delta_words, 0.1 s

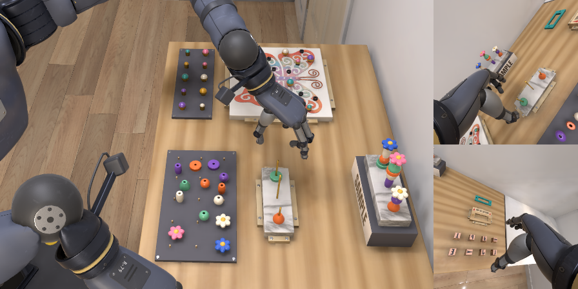R -78 647 299, 0 100 0, 91 0 -41, 96, tips 15 -12 123, 21 106 124, 4 106 125, -13 107 122, -28 104 102. L 135 774 722, 3 100 -1, -90 3 44, 66, tips 18 -1 124, 19 -97 126, 4 -67 117, -10 -40 66, -21 -39 59. Camera 890, 0 73 68, 100 0 0

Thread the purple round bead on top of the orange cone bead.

R right 0 L right 0 open 30t498512499i505493499m503465507r500500500l500500500
